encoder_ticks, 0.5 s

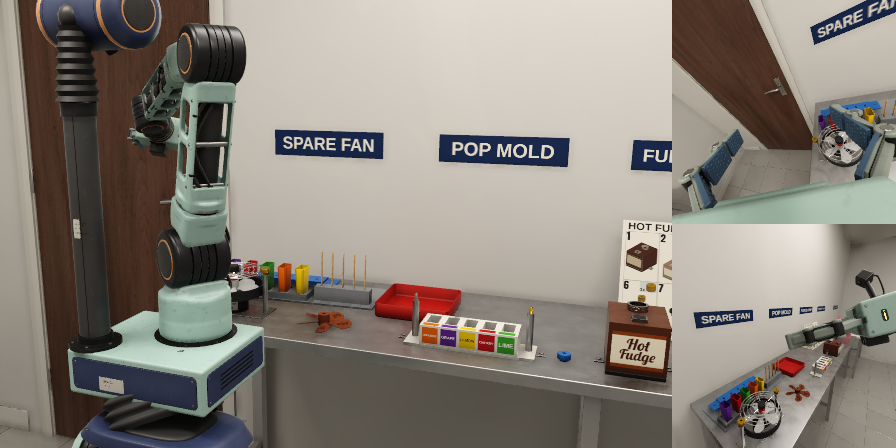R joints -55 -22 -3 134 -91 26 -69, 416 291 455, 85 39 -35, 34 -92 -18, 138. Torso joints 336. Base. Camera -984 -654 615, 92 34 -20, 35 -94 0
1418,1803,2011,3577,1017,2349,1263,138,336,0,0,2048

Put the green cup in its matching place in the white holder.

1419,1963,1873,3458,959,2190,1359,138,336,0,0,2048
